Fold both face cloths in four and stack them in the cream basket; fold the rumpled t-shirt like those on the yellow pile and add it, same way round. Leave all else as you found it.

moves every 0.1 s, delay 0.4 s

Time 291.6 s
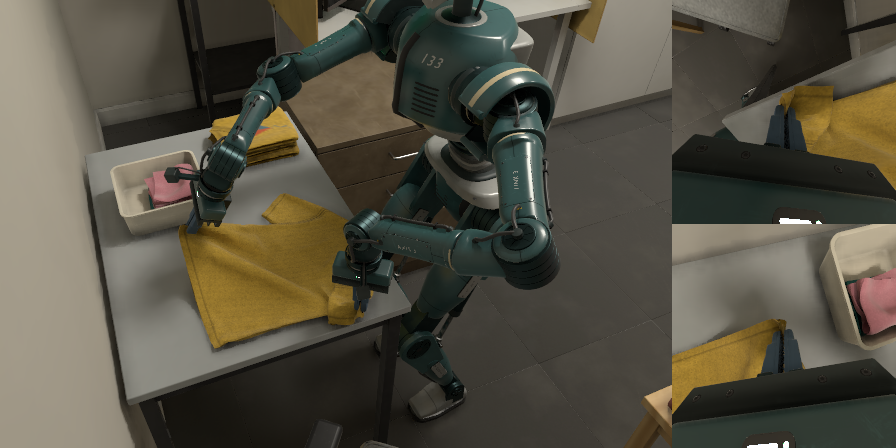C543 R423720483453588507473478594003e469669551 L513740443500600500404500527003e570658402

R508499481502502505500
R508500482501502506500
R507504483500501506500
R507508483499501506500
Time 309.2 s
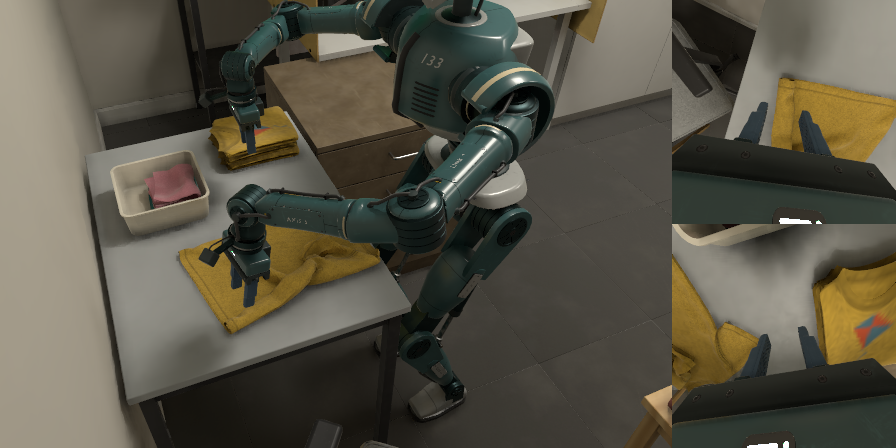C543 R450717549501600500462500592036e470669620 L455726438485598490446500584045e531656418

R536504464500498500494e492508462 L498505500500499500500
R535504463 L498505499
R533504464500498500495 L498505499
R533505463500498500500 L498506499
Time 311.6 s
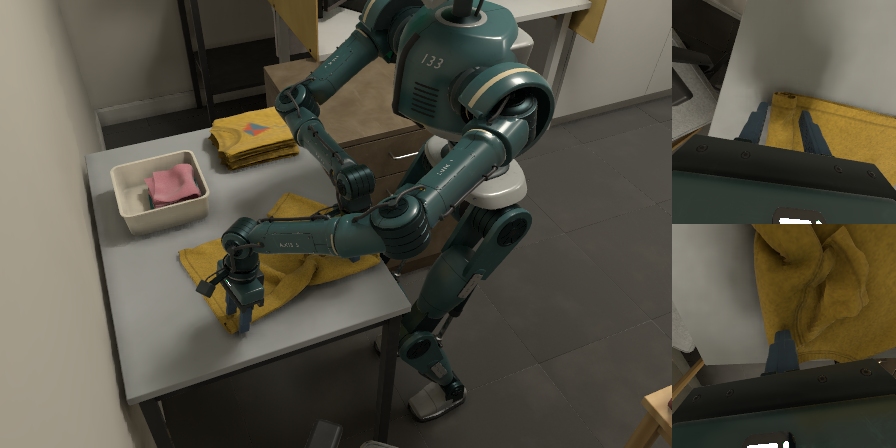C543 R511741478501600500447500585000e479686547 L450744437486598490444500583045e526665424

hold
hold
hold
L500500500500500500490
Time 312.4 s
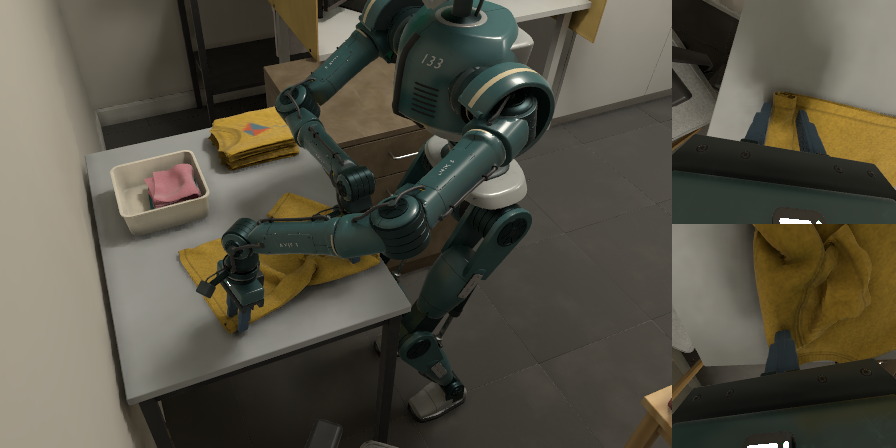C543 R511741478501600500447500585000e479686547 L450744437486598490444500583031e526665424

hold
hold
hold
L500500500500500500491
hold
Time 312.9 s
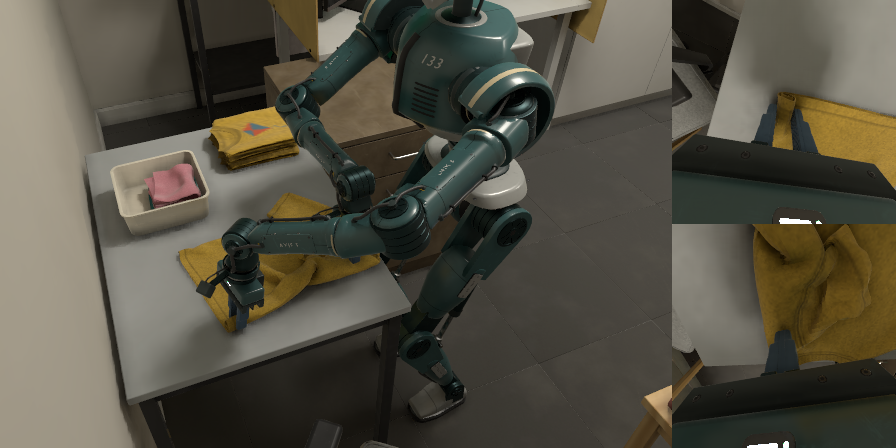C543 R511741478501600500447500585000e479686547 L450744437486598490444500583017e526665424

hold
hold
L500500500500500500495
hold
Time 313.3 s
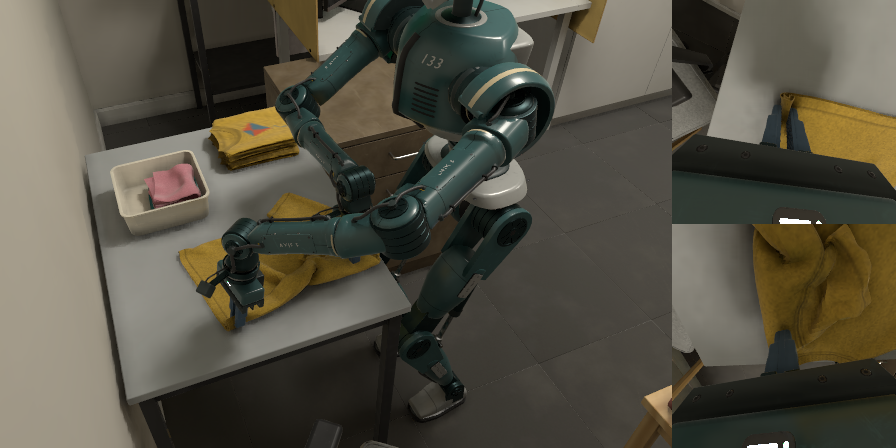C543 R511741478501600500447500585000e479686547 L450744437486598490444500583008e526665424

hold
hold
hold
hold
hold
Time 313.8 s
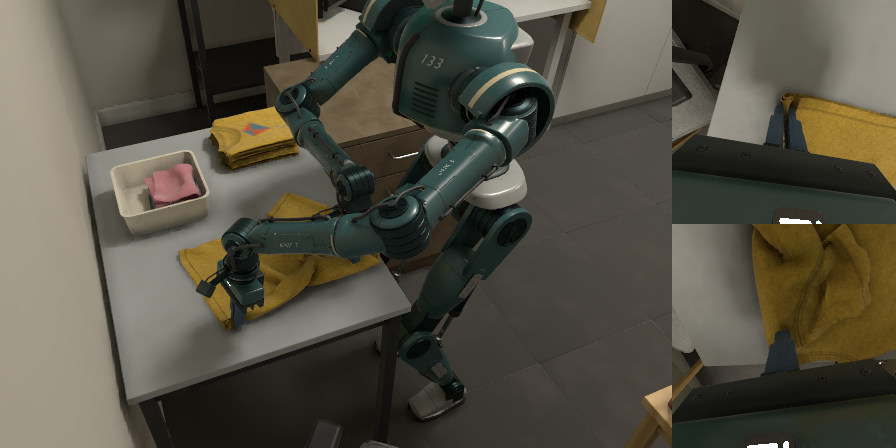C543 R511741478501600500447500585000e479686547 L450744437486598490444500583004e526665424

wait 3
R500501500
R500503500
R500504500
R500504500
R500504500
R500504500
R500504500
R500504500
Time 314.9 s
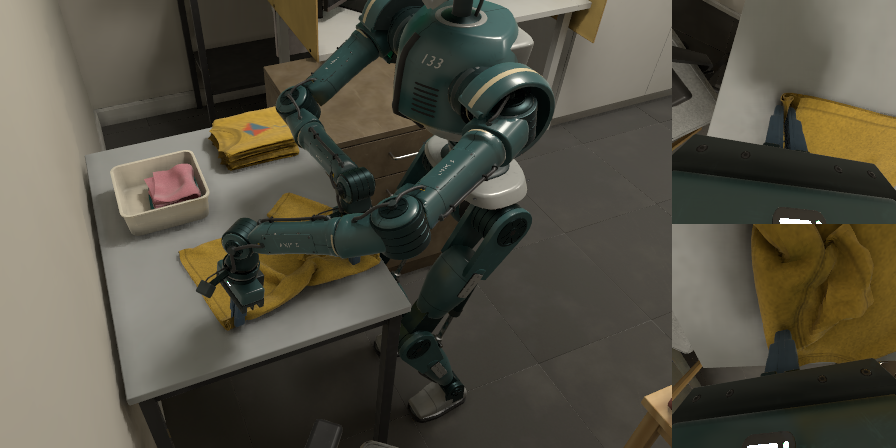C543 R511742478501600500447500585000e479686547 L450744437486598490444500583004e526665424

R500504500
R500505500
R500504500
hold
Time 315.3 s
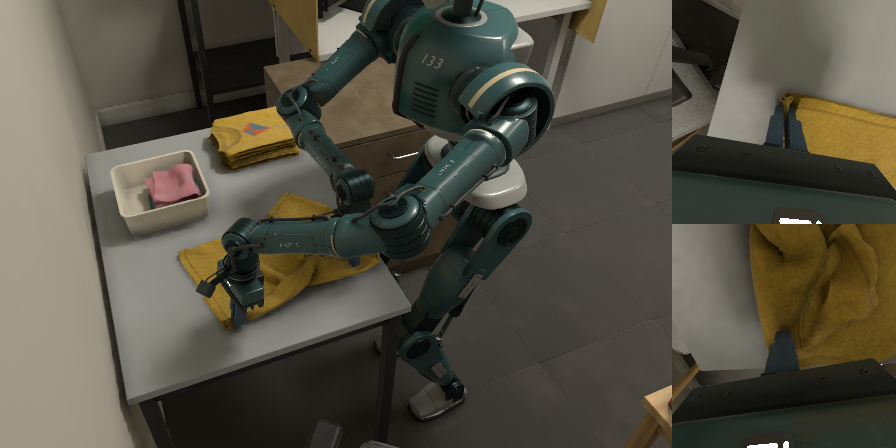C543 R511744478500600500447500585000e480687547 L450744437486598490444500583004e526665424

hold
R500504500
L499499500500501500500
L498497499500502501500
L496495499500502502500
L495494499499503502500
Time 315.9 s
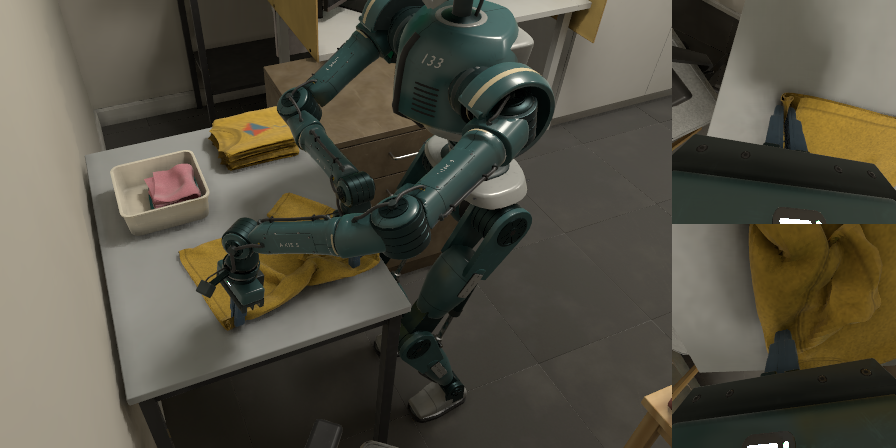C543 R511745478500600500447500585000e480687547 L450744437486598490444500583004e526665424

L494494499499504502500
L493496499499504502500
L492498499499503502500
L492500500499503501500
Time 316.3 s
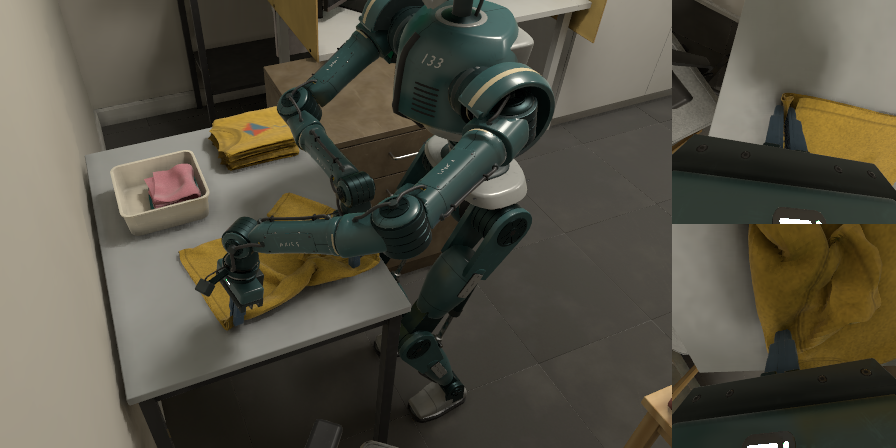C543 R511745478500600500447500585000e480687547 L449743437484598490446499584004e527665424

L492501500499504501500
L492501499499504502500
L491500500499504502500
L490500500499504502500
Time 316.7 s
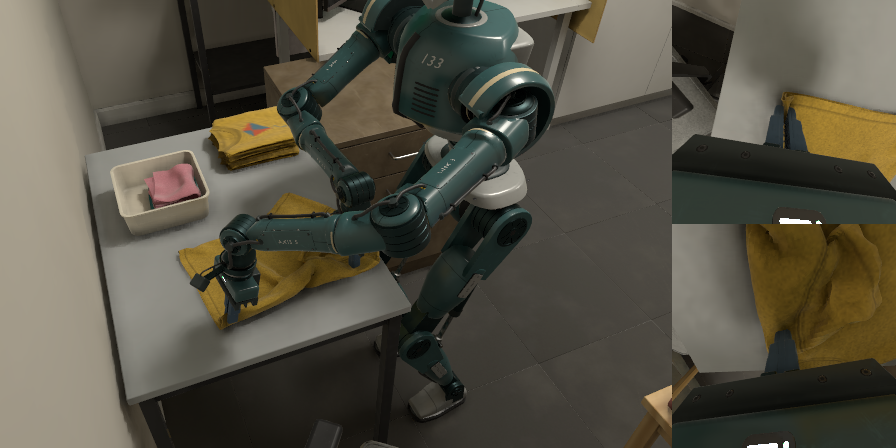C543 R511745478500600500447500585000e480687547 L446741437481598490451499587004e525664425

L490501500499504502500
L490501500499504502500
L491501500499503502500
L493501500499502501500
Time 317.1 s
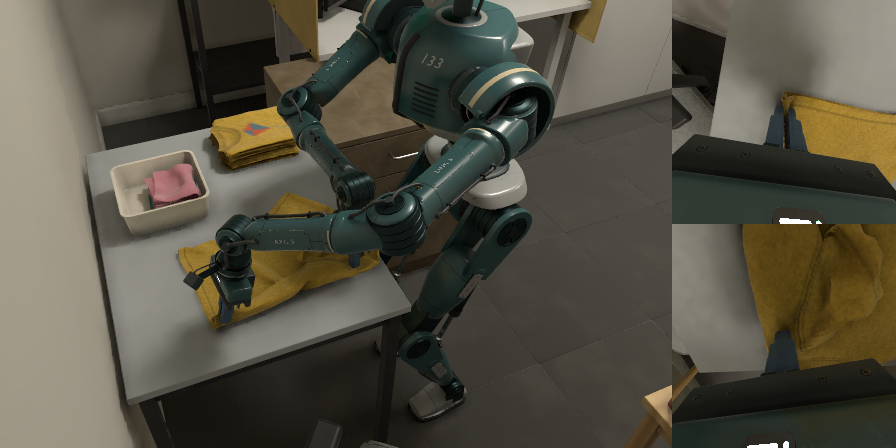C543 R511745478500600500447500585000e480687547 L443741437478597489455500589004e524665426

L496501499
L498501500500501500500
hold
hold
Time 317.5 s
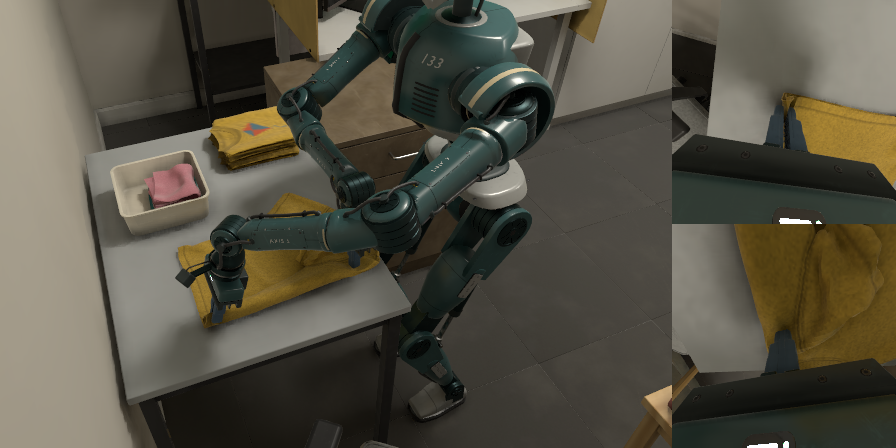C543 R511745478500600500447500585000e480687547 L439742437475596489460500592004e522666428

hold
hold
hold
hold
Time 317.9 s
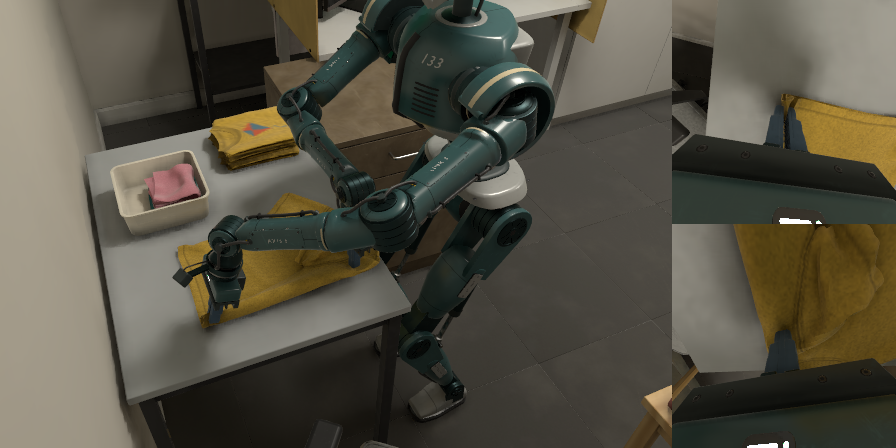C543 R511745478500600500447500585000e480687547 L438742437475596489461500592004e522666429

R500498501
R500492501500500500514
R500486501500500500507
R500480501500500500508 L499499500
R499480502500501500500
R497480503500501500507 L500499500
R492482511500502501500 L500499500498499500500
R486482520499502502505 L500498500496499501500
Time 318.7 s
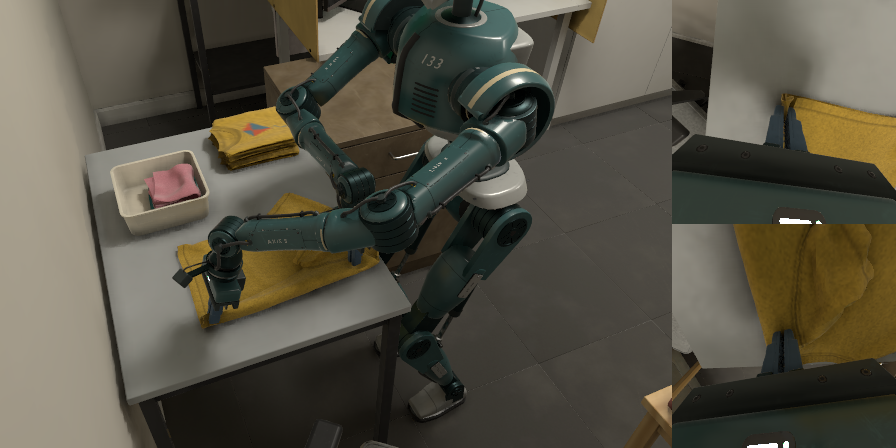C543 R511740478500600500447500585004e479685547 L438742437475596489461500592004e522666429

R479483529499502502500 L500498502496499501500
R475484535499502502506e478490536 L499497501496499500500
R471486540499503502500 L499497501496499500500
R469489541499503502505 L499496502496499500500
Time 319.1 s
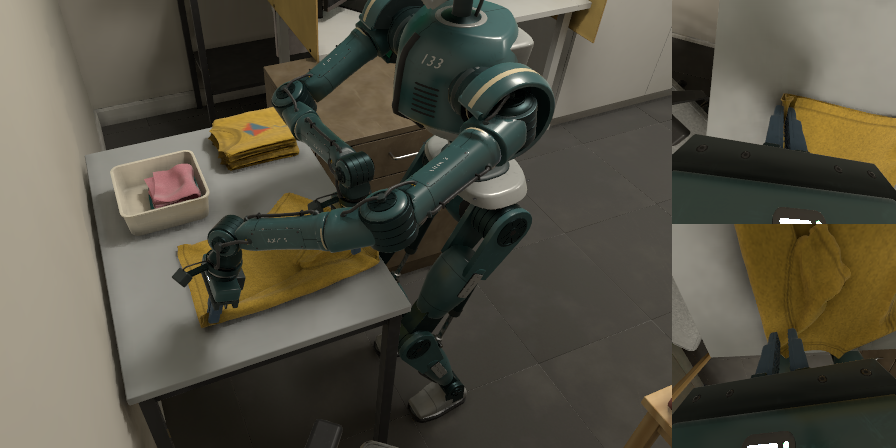C543 R508732482499600499449500586017e475683551 L438741437474596487460502592004e522666429

R470493539499503502500 L500497502495498500500
R471497536499503503505 L499498502493498499500e492494508
R469499535499503503500 L499499503490497499500
R467500534499503503505 L498498505488496499500
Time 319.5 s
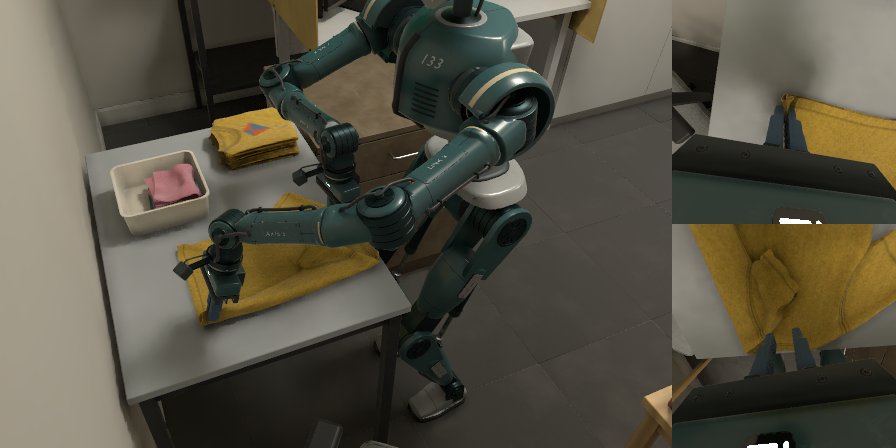C543 R497725497496600497452501588028e466679569 L438740437474595481459507591004e521664430

R466500533499504503500 L499498506488496498500
R467501531499504503505 L499499506488496498500
R470501528499504504500e503490537 L498500505488496498500
R475500524499504504500 L498500505487496497500
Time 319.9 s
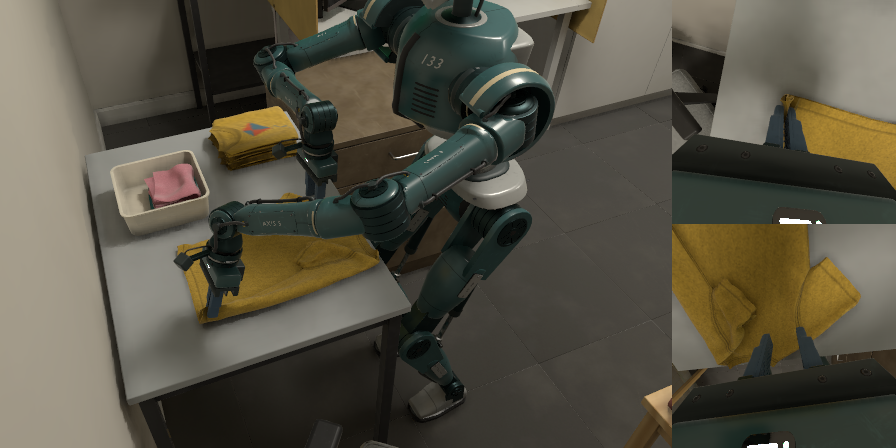C543 R484724513491600495456501590038e464677589 L437739438476592469455518588004e517663434

R482500518499503503500 L498500505487495498500
R488501514499501502500 L499502505488495499500
R492502511499500502500 L499504503489495498500
R494503509499500502500 L499505503489495498500
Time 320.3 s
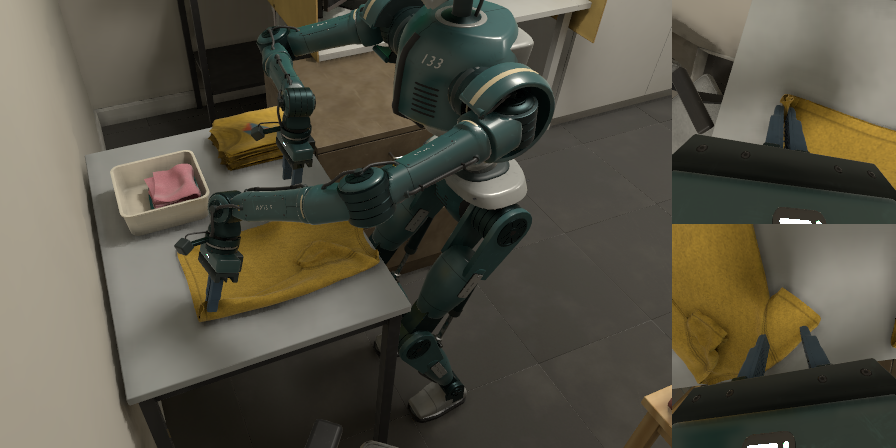C543 R471724526486599494461500592044e465673605 L437738441480585452451534580004e511663444

R496503505499500502500 L499505503490496499500
R498502502 L499503502493497500500
hold
hold
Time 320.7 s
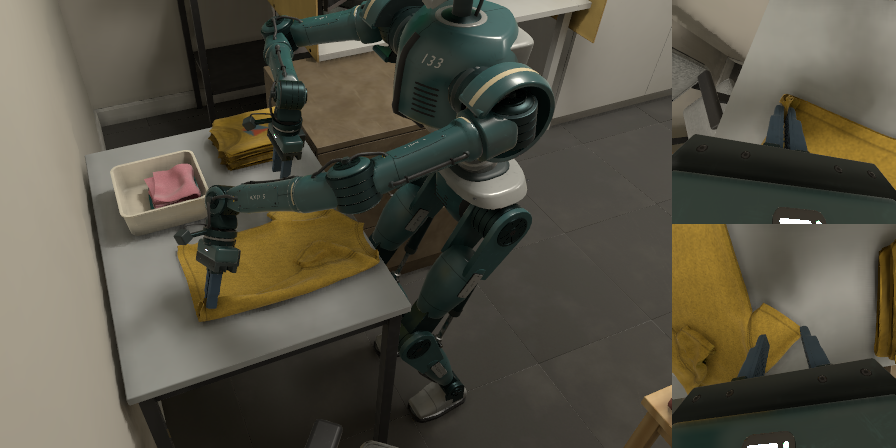C543 R466724532482598493463500593044e467672612 L436740443487576436447549569004e507668457

hold
hold
L500500500500500500514
L500500501500500499511
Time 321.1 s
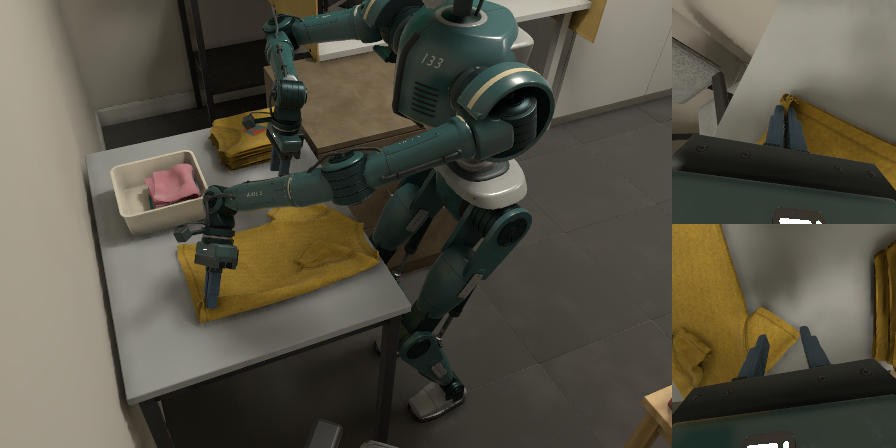C543 R465725533481598492463500593044e467672613 L436741443489570430444554563004e506670462

L499499502
L499498504500500500510
L498496505
L498495506500500500512
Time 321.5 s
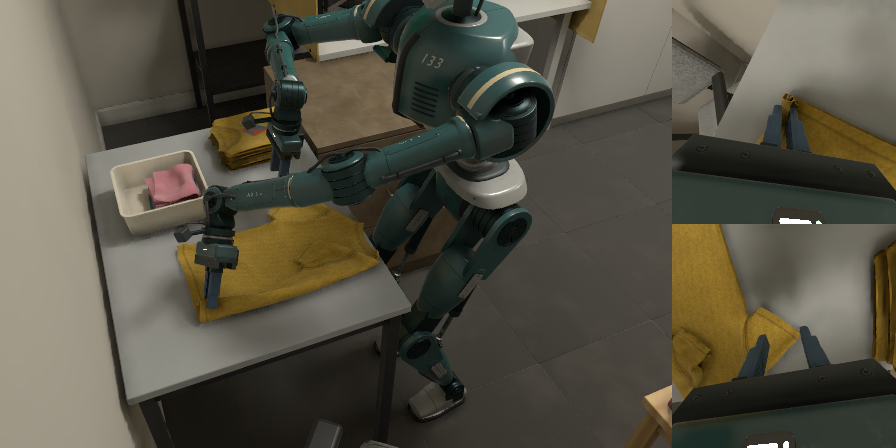C543 R465725533481598492463500593044e467672612 L436740443490570430445555563015e506670462

L497495508501501500500
L497494510503502501503
L496493512505503502500
L495491514507504503500
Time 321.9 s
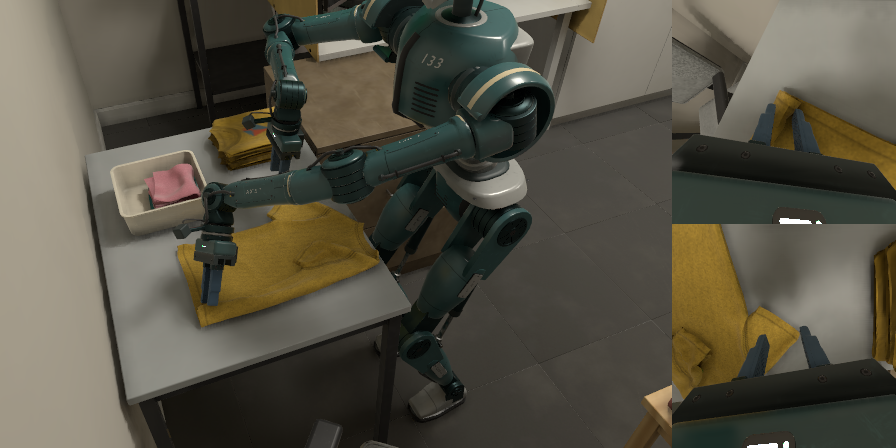C543 R465725533481598492463500593044e467672612 L435739445490570430445555563029e506670463

L494488517510505504500e501483483
L493484519512506506503
L492481522512507506500
L492481525513507506500
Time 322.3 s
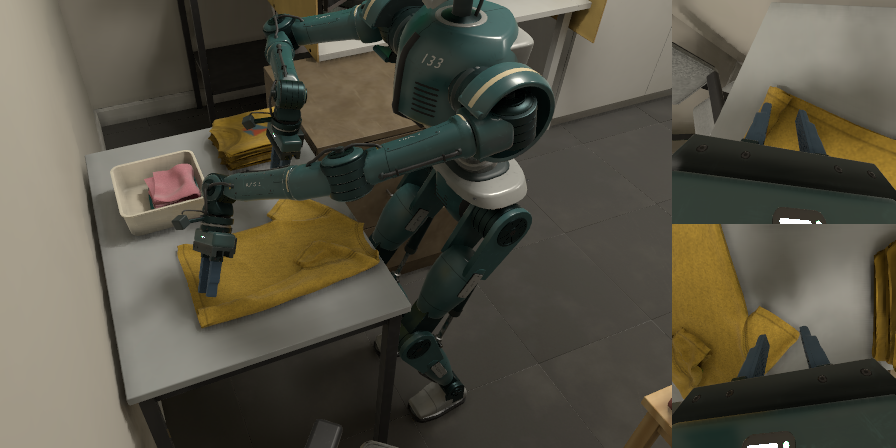C543 R465725533481598492463500593044e467672612 L434737450486574434446550568035e506668462

L491485527513507506500
L489491529512507506500
L487496534511507505500e499499503
L486499538511507505500e497501508
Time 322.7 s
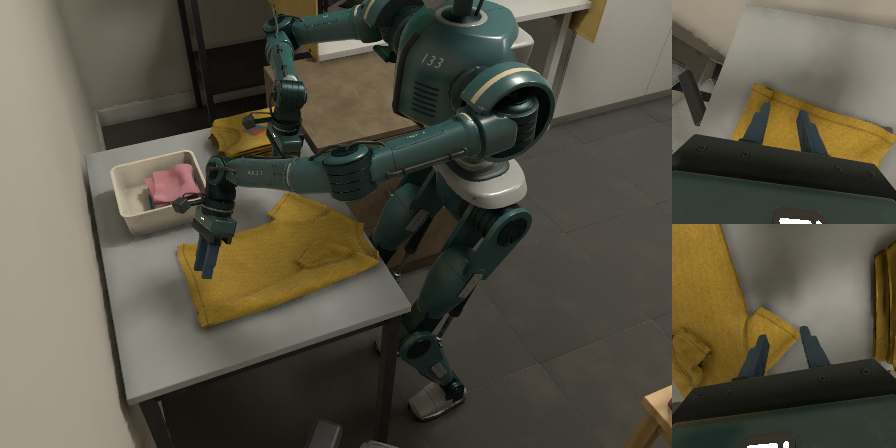C543 R465725533481598492463500593044e467672612 L430729460473583452450531581038e507659452

R500500501 L485500538511506505500e496504511
L486502535511505504500e498506511
R500500500 L488507528507504503500
L491514522503502501500
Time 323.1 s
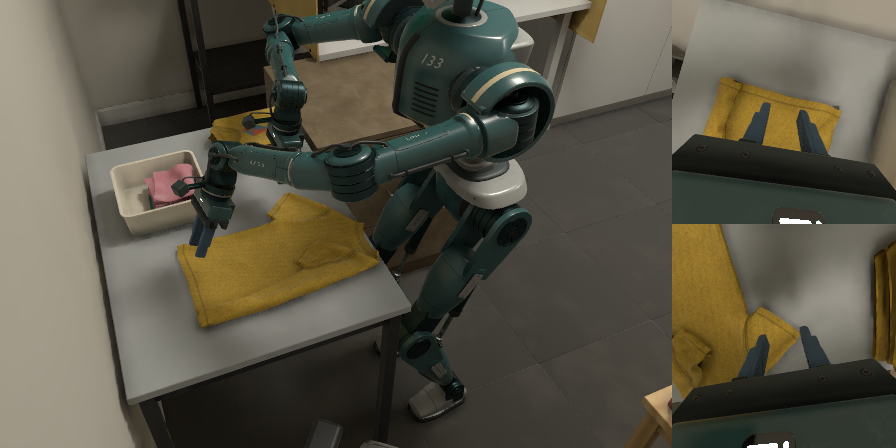C543 R465725533481598492463500593044e467672612 L425726475462587470458512590038e507659452

L493516515501501500500
L495513509
L498507503
L500503501
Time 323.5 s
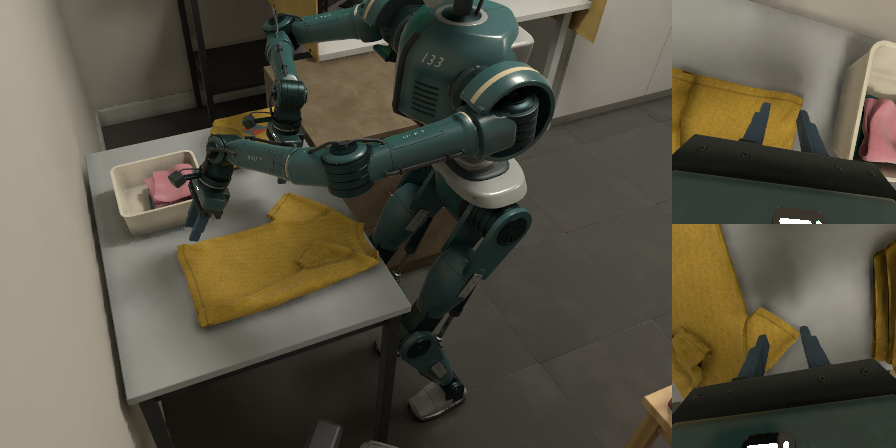C543 R465725533481598492463500593044e468672613 L420729487457588482462501593038e505662459

hold
hold
R503504500 L499501500501500501500
R507509501 L498502499
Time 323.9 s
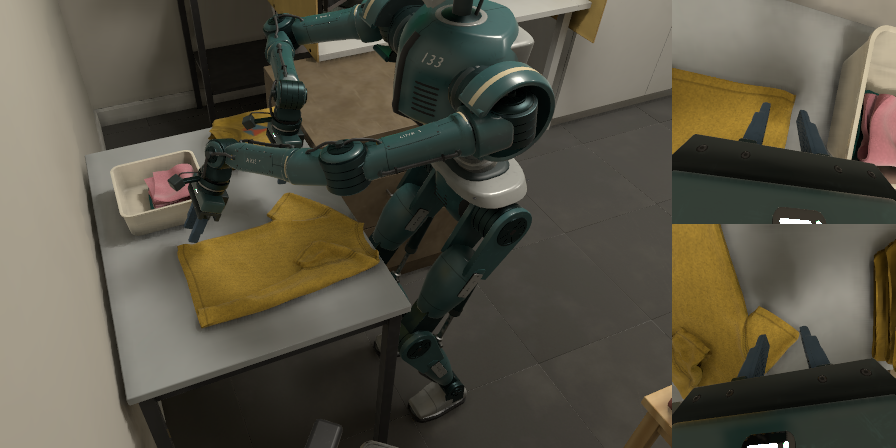C543 R465725533481598492463500593044e468672613 L419733490457589482463501593038e505665463

R511514501501500499500 L498505499
R511517501501500498500 L498506500
R509519501501500498500 L498508500
R507520501 L498510499
R506521501 L499513499
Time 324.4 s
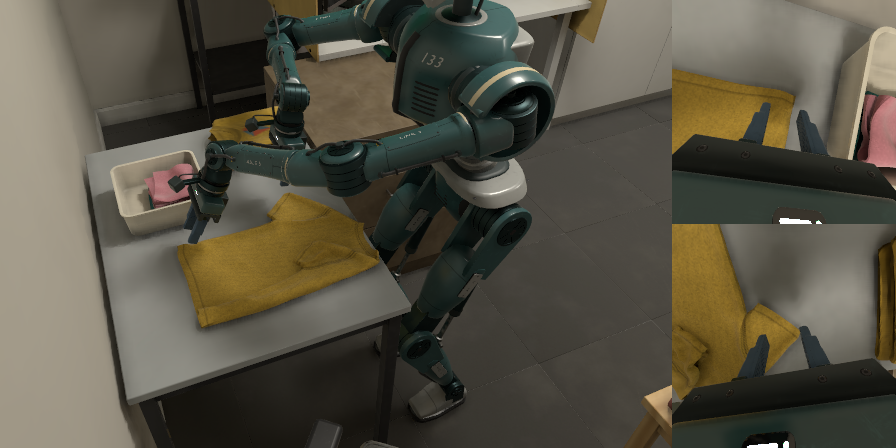C543 R467728533481598492463500593044e468673613 L418734489456588483463500593038e505665463

R503520501 L499513499
R502517501 L499512499
R501512501 L499509500
R500506500 L500505500
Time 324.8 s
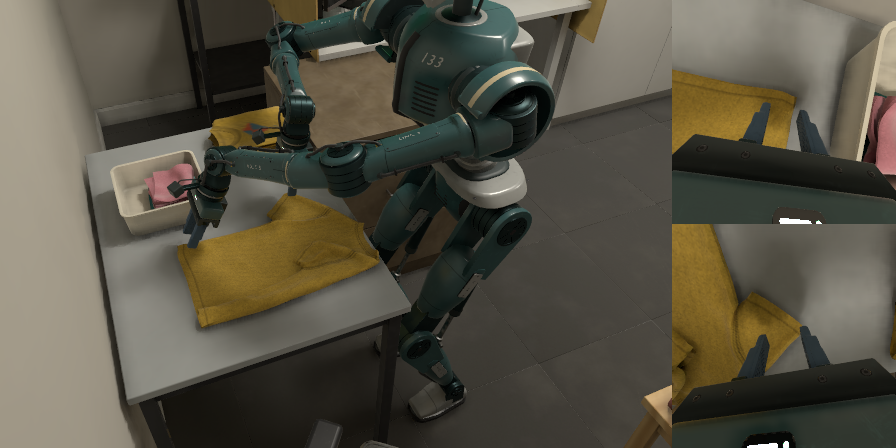C543 R471737534483598493463500593044e470678612 L417738489456588483463500593038e505668465

hold
L500500500
hold
hold
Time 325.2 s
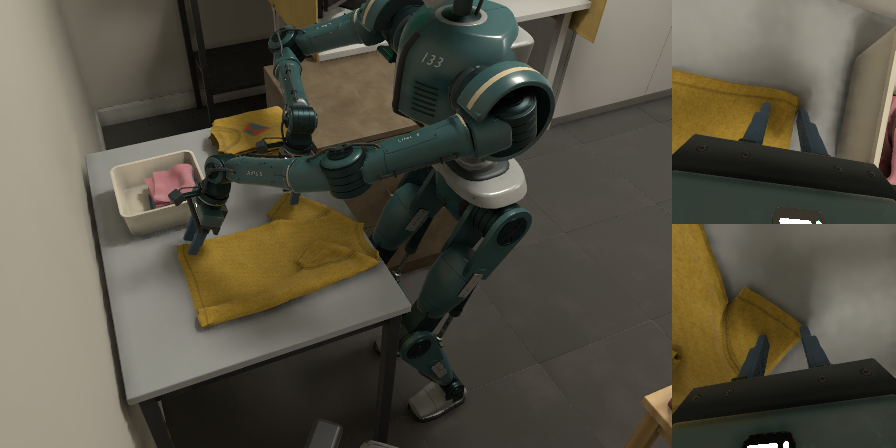C543 R472743534483598493463500593044e471681612 L417742489456588483463500593038e506671467

R500501500 L499501499
R500502500 L499502499
R500504500 L499503500
R499504499 L499503500
R499504499 L498503500
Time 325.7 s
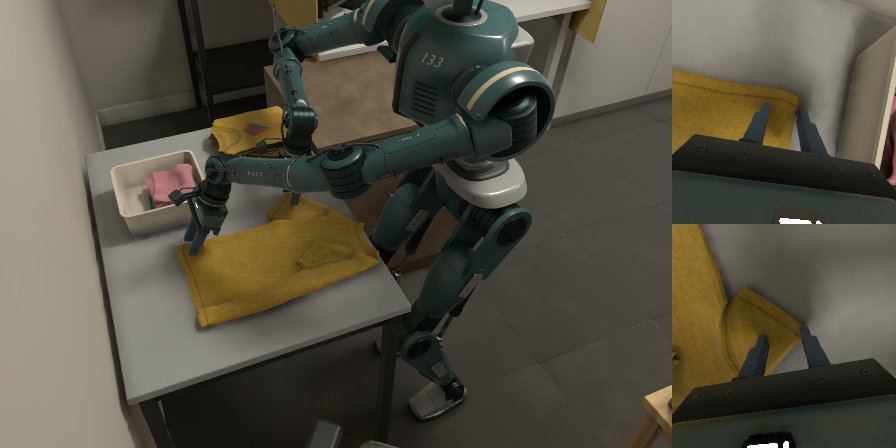C543 R472743534483598493463500593044e471681612 L417742489456588483463500593038e506671468

R500503500500500500495 L498503500500500501495
R500503500 L499503500
R500503499500500500495 L499503499500500500500
R500504499 L498503499
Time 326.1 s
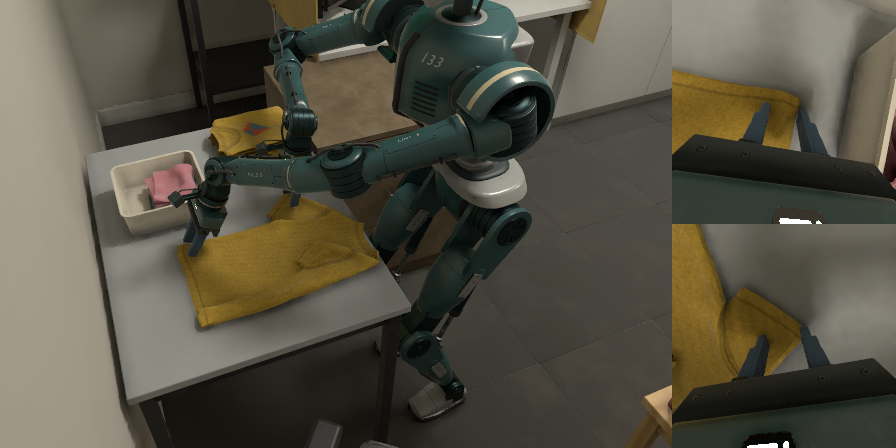C543 R471744534483598493463500593044e471681612 L417743489456588483463500593038e506671469

R500504500500500499493 L498503500500500500494
R500504500 L499503499
L499504499
hold
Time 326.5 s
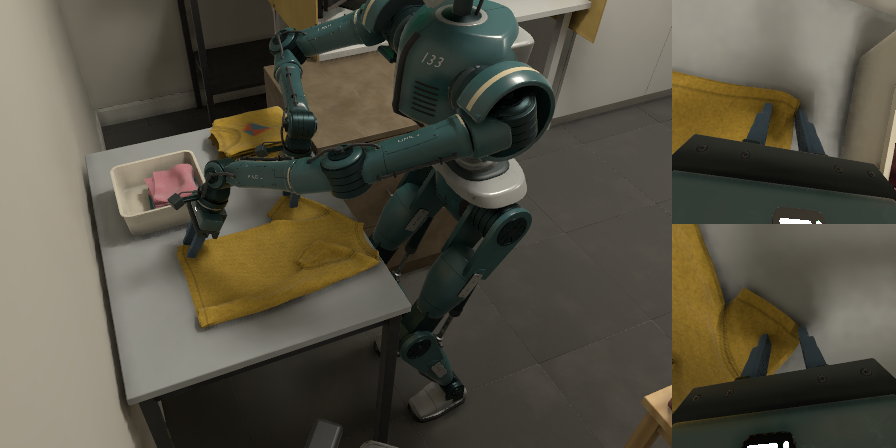C543 R471745533483598493463500593038e471682611 L416745488456588483463499593033e506672471

R499504500501500500494 L500504500500500499495
hold
hold
R500503500 L499504501501500500500
